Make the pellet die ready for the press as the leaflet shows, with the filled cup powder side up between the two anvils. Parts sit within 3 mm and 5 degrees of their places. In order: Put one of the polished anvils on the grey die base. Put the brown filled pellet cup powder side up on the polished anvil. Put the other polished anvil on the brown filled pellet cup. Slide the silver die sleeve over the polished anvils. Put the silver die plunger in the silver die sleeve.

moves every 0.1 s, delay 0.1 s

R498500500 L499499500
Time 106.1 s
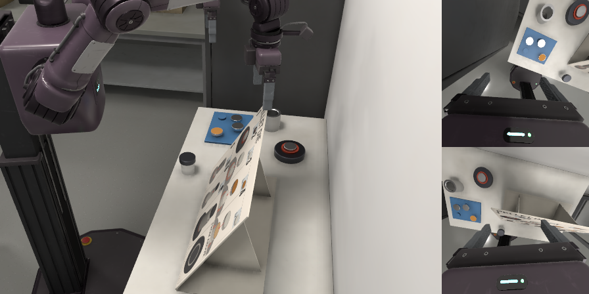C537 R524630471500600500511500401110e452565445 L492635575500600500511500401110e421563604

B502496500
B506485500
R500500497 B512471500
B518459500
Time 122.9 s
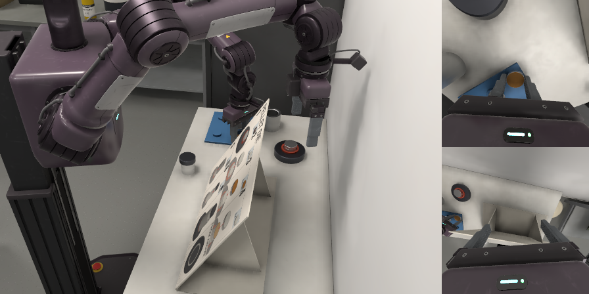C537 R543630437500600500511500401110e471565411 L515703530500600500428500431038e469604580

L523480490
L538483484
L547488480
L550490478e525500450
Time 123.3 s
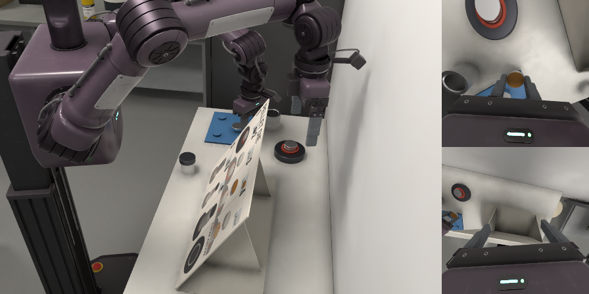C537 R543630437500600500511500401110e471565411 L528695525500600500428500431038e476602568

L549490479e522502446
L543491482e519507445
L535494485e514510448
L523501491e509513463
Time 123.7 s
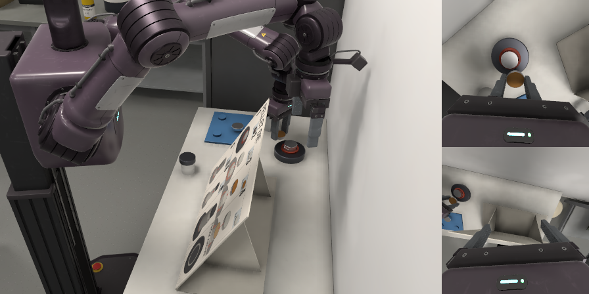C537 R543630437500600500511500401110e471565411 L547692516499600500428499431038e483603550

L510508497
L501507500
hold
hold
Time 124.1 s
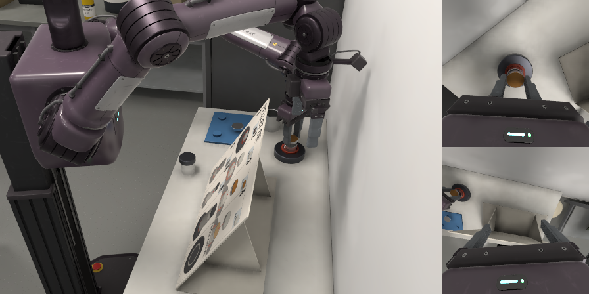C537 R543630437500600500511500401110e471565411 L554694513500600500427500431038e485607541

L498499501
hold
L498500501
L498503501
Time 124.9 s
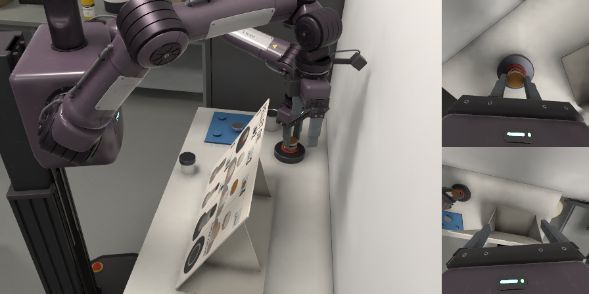C537 R543630437500600500511500401110e471565411 L554696514500600500428500431038e485608541

hold
L498500501
hold
hold
hold
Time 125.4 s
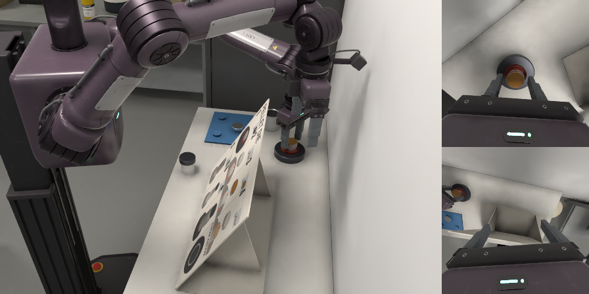C537 R543630437500600500511500401110e471565411 L554697514500600500427500431054e485609541

hold
hold
L496499501
hold
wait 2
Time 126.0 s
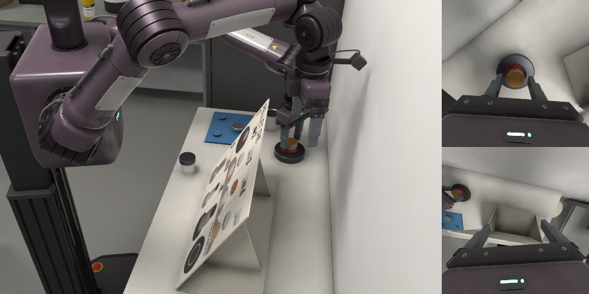C537 R543630437500600500511500401110e471565411 L553697514500600500428500431054e485608542

L498492501
L496485502
L489483507
L480486515
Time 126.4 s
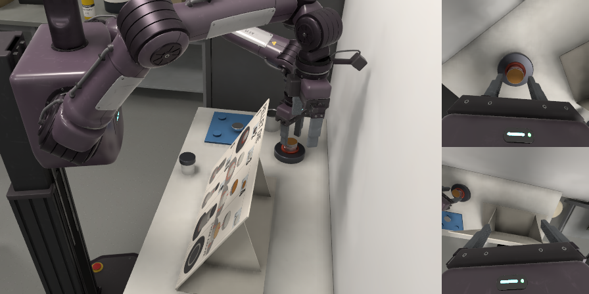C537 R543630437500600500511500401110e471565411 L552692515500600500427500431054e484605545

L469492524
L461499530
L457502533e478494550
L456502533e475495546
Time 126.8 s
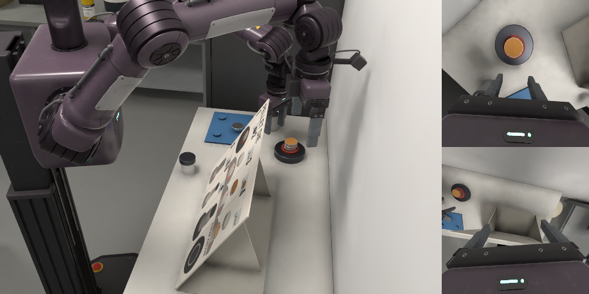C537 R543630437500600500511500401110e471565411 L539691526500600500428500431054e479602561

L457502532e473498542
L458502531e472500538
L462503528e473502532
L469504523e477503525
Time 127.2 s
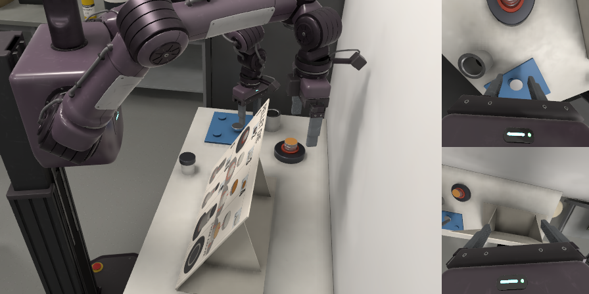C537 R543630437500600500511500401110e471565411 L521692540501600500427501431054e466600581

L480508514
L492510505
L497507501
L499502500500500500500
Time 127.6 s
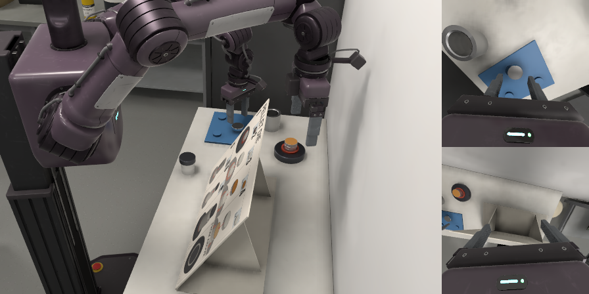C537 R543630437500600500511500401110e471565411 L514696545500600500427500431054e459602589

hold
hold
hold
hold
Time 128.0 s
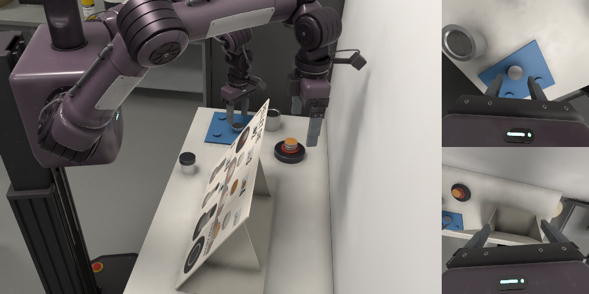C537 R543630437500600500511500401110e471565411 L514696545500600500427500431054e459602589

L500499498
L501499498
hold
L499499499
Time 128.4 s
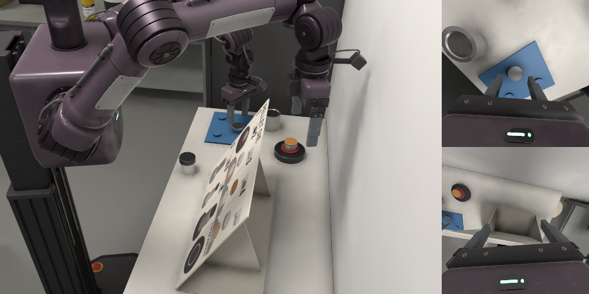C537 R543630437500600500511500401110e471565411 L514696545500600500428500431054e459602589

hold
hold
L499512499
L499523499500500500477
L498519500
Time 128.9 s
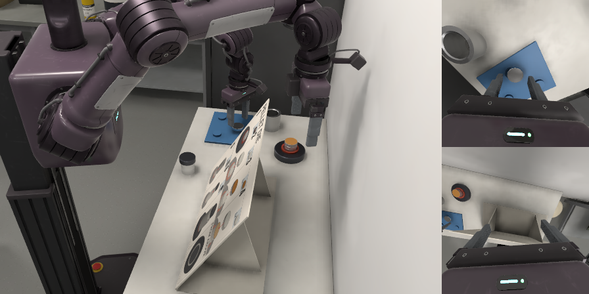C537 R543630437500600500511500401110e471565411 L514699545500600500428500431054e460603589

L499508500
L499502499
hold
hold
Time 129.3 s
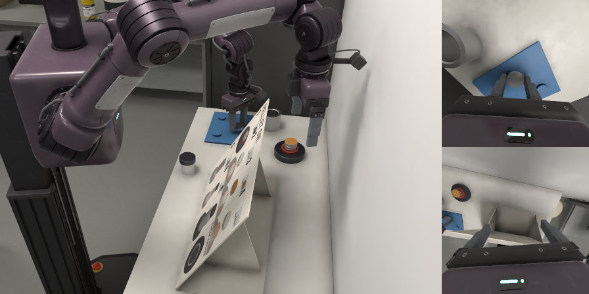C537 R543630437500600500511500401110e471565411 L514703545500600500428500431038e461606588

hold
hold
L499499500500500500504
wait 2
L499491499
L501483498
L508479492
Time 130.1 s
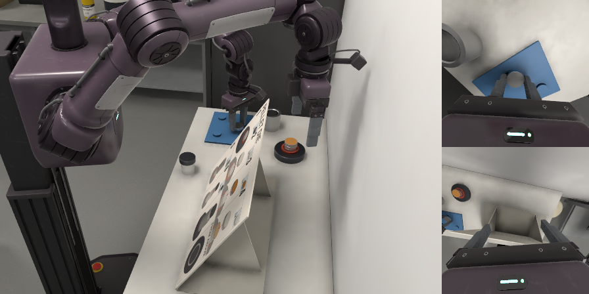C537 R543630437500600500511500401110e471565411 L514701545500600500427500431038e460604588

L517479485e514488482
L528484476
L537489470
L541491467
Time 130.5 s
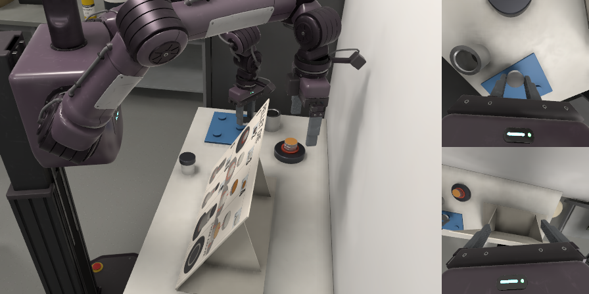C537 R543630437500600500511500401110e471565411 L524694537500600500427499431038e469601577

L541491467
L540491467
L539491468
L535493472
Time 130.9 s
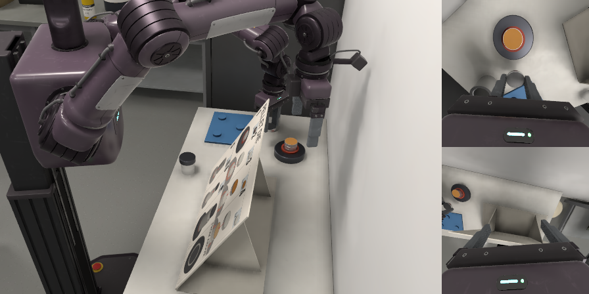C537 R543630437500600500511500401110e471565411 L540691524499600500427499431038e479602561

L528496478
L517502486
L506508495
L501506500
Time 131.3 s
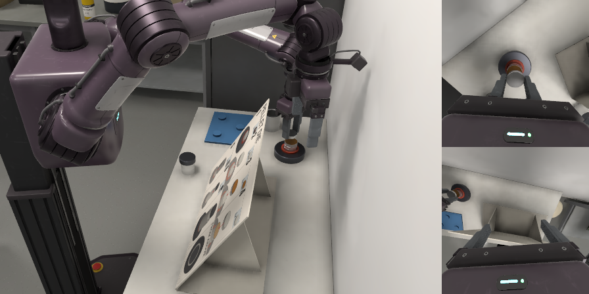C537 R543630437500600500511500401110e471565411 L553690513499600500427499431038e485606541

L499502502500500499500
hold
hold
L497499500
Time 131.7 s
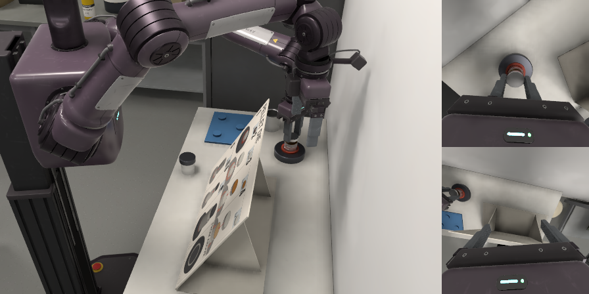C537 R543630437500600500511500401110e471565411 L554692514500600500427500431038e485607541

hold
L497501501
L497504501
L497506501
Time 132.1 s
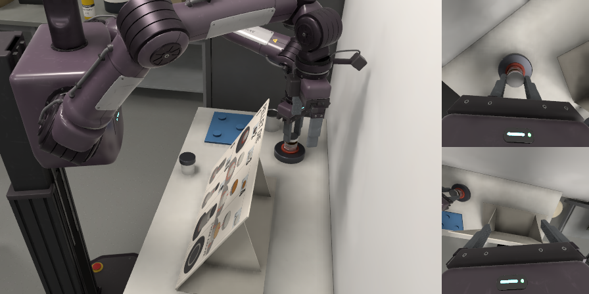C537 R543630437500600500511500401110e471565411 L554692514500600500427500431038e485607541

L498505501
L498504501500500500516
hold
hold
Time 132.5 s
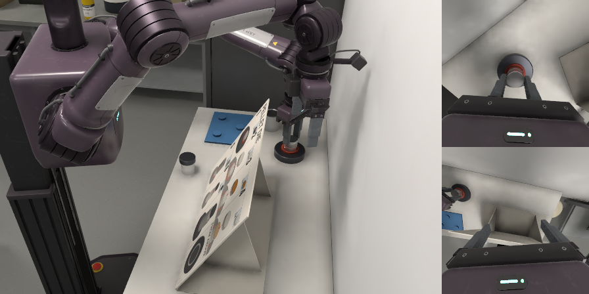C537 R543630437500600500511500401110e471565411 L554694514500600500427500431038e485608542

hold
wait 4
L498499501
hold
L497499502
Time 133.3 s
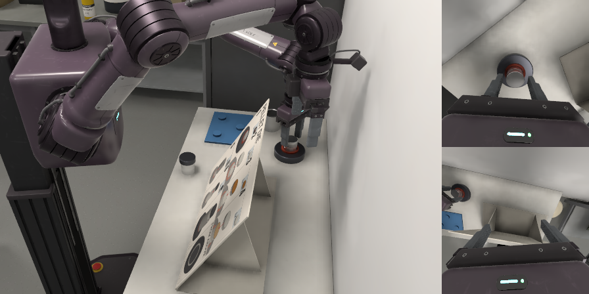C537 R543630437500600500511500401110e471565411 L554695514500600500427500431054e485608542

hold
hold
hold
L498492501e499495496
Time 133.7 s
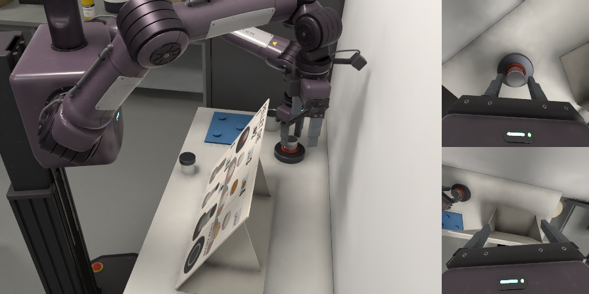C537 R543630437500600500511500401110e471565411 L553694514500600500427500431054e485608542

L497484504500500500524
L494480513
L491482524
L487487538
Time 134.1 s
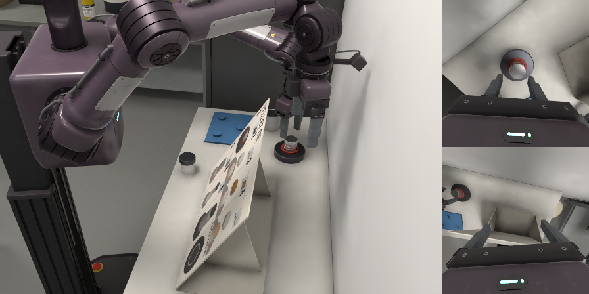C537 R543630437500600500511500401110e471565411 L552687519500600500427500431058e483602547

L485492548
L484495551
L484495550e485495533
L485496544e486495526
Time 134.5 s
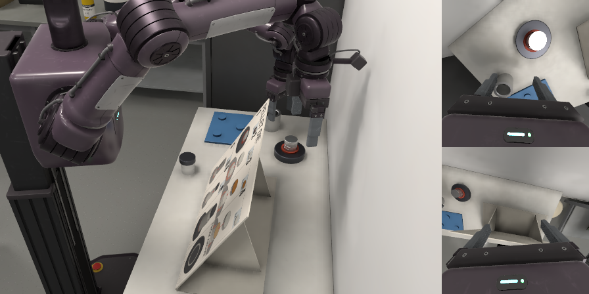C537 R543630437500600500511500401110e471565411 L547685538500600500427500431078e478600561

L488497536e489498519
L492504522e495501509
L496509509e501506502
L498507502e504506498
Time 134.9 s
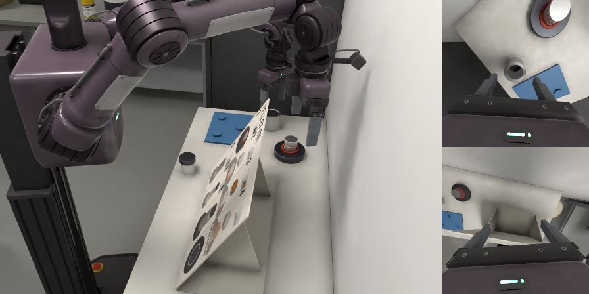C537 R543630437500600500511500401110e471565411 L543686552500600500427500431078e472598572

L499502500
hold
hold
hold
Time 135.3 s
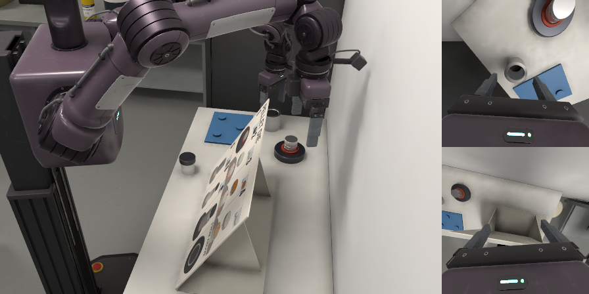C537 R543630437500600500511500401110e471565411 L543687552500600500427500431078e472599572

hold
L499499498
hold
hold
L499500499
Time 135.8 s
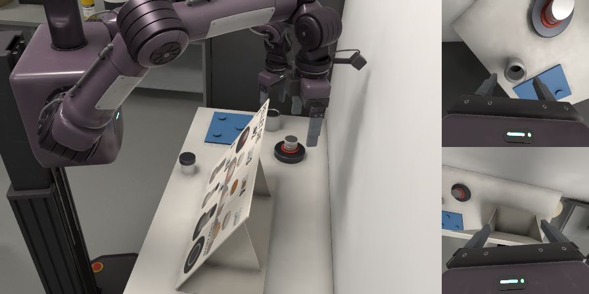C537 R543630437500600500511500401110e471565411 L543687552500600500427500431078e472599572

hold
hold
L499505500
L499512500
L499519500
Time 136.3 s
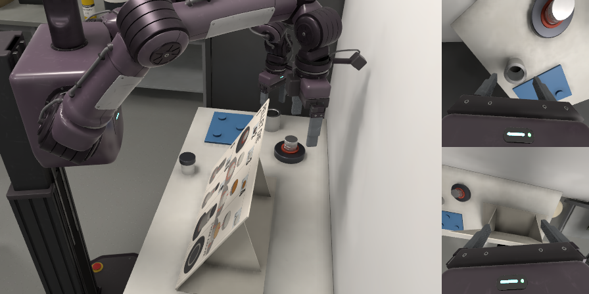C537 R543630437500600500511500401110e471565411 L543689551500600500427500431078e473600572

L499522500500500500468
L499520499
L498514499
L498507500
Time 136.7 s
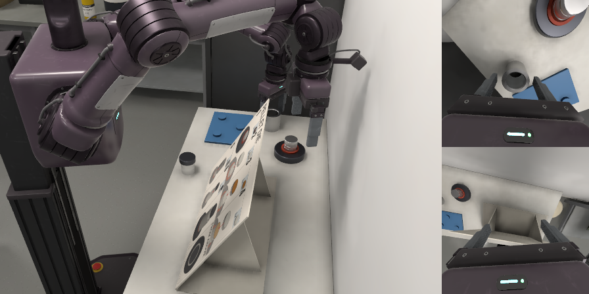C537 R543630437500600500511500401110e471565411 L543697551500600500427500431078e474604572

hold
hold
hold
hold
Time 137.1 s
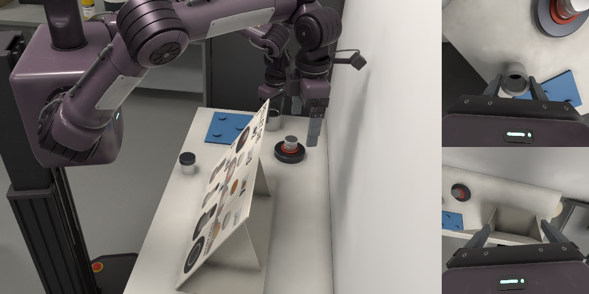C537 R543630437500600500511500401110e471565411 L543699551500600500427500431057e474605572

hold
L499493499
L499485498
L501472493
L502462486
L506465473e508486476
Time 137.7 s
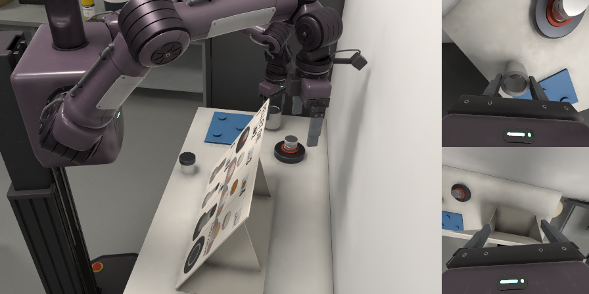C537 R543630438500600500511500401110e471565411 L543694551500600500427500431057e474603571

L509474462e513491468
L511481456e515495462
L511484454e513493458
L511485456e511495455
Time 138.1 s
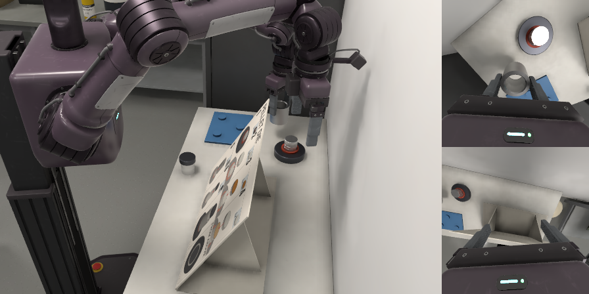C537 R543630437500600500511500401110e471565411 L548682536500600500427500431057e478598560

L510484458e510500455
L508490465e508505461
L505497475
L502505487
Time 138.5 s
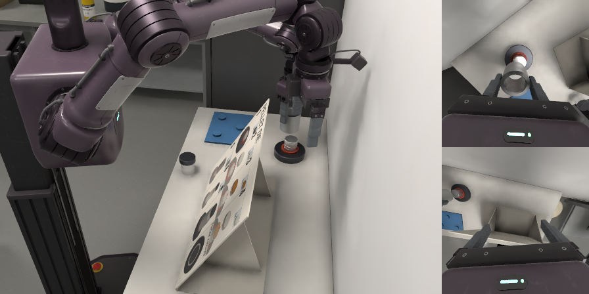C537 R543630437500600500511500401110e471565411 L553677516500600500427500431057e482597540

L500509496
L498506501
hold
L497497501
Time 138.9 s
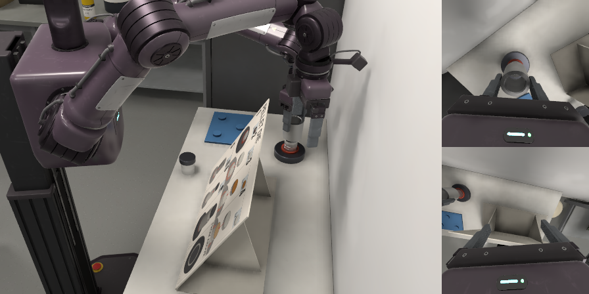C537 R543630437500600500511500401110e471565411 L554681514500600500427500431057e483599539

hold
hold
hold
L496498501
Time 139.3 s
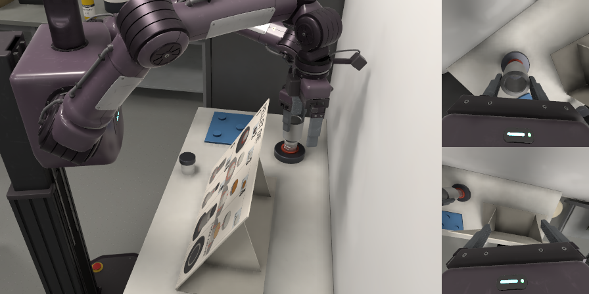C537 R543630437500600500511500401110e471565411 L554681514500600500427500431057e483599539

L496498502
hold
hold
hold
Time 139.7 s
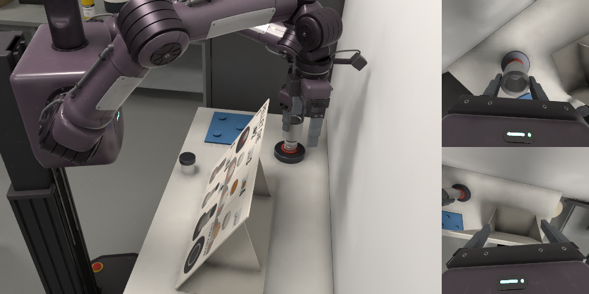C537 R543630437500600500511500401110e471565411 L554681514500600500427500431057e483599540

L497501500
L497504500
L497506500
L497506501
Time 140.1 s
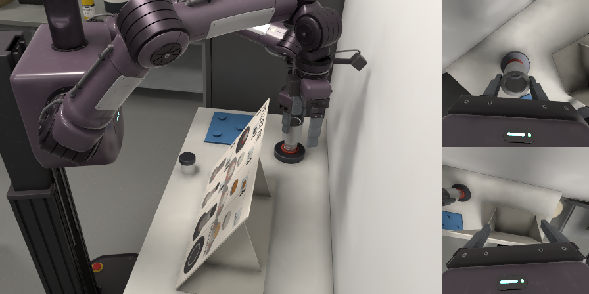C537 R543630437500600500511500401110e471565411 L554683514500600500427500431057e483600540

L497508501
L497510501
L497512500
L498512500
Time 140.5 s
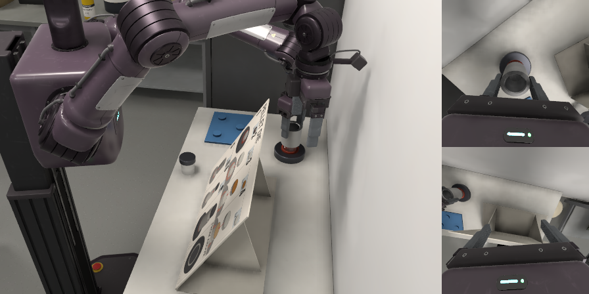C537 R543630437500600500511500401110e471565411 L553688514500600500427500431057e484602541

L498508500
L497507500500500500520
L497503501
L497500501
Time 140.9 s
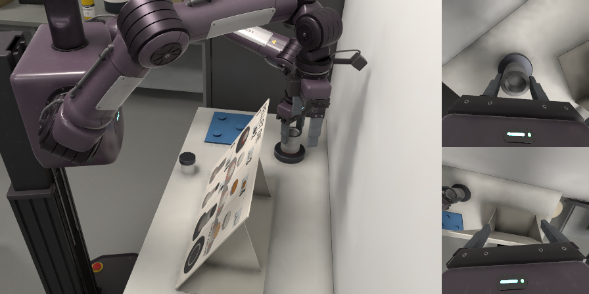C537 R543630437500600500511500401110e471565411 L553692514500600500427500431057e484605541

hold
hold
hold
hold
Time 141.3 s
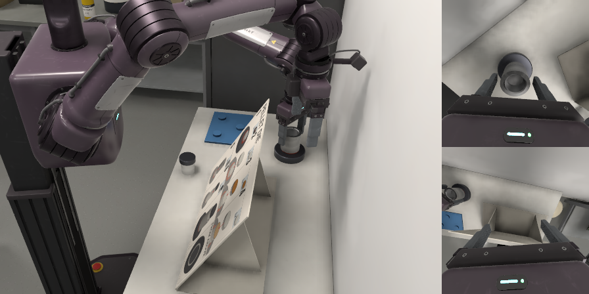C537 R543630437500600500511500401110e471565411 L553692514500600500427500431077e484605541

hold
L498491500
L497482500500500499490
L494473500
L487471501
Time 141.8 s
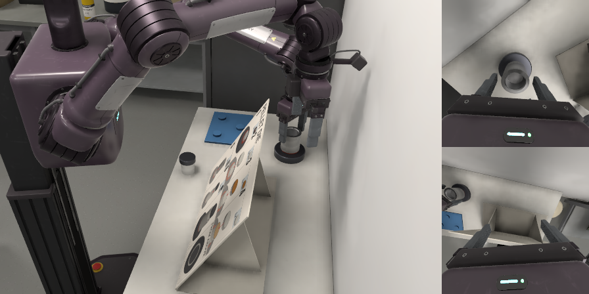C537 R543630437500600500511500401110e471565411 L553687514501600500427500431077e483601542

L473479501e490480520
L459489501e485477530
L449494500e483481534
L445494498e483488534
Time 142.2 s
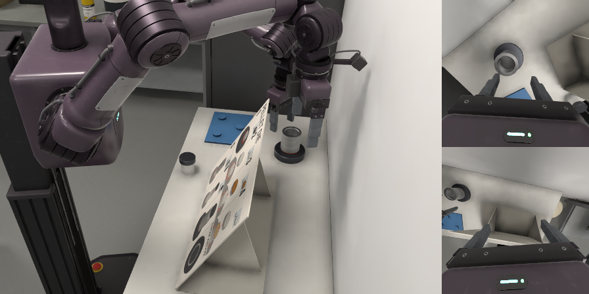C537 R543630437500600500511500401110e471565411 L543680514501600500427501431067e479593552

L444495496e483489528
L445497493e483487520
L447500487e488492513
L449504482e495499508
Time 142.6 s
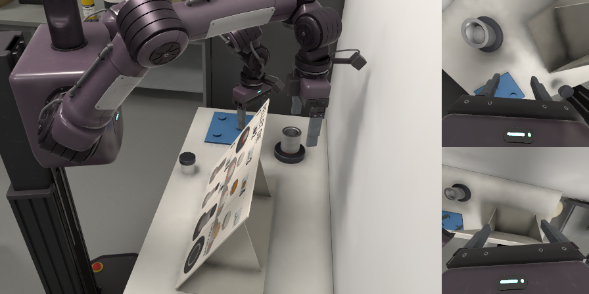C537 R543630437500600500511500401110e471565411 L519678512501600500427501431067e470587565

L450506479e499502504
L450507479e502503500
L449508478e504503496
L450508478e506503492
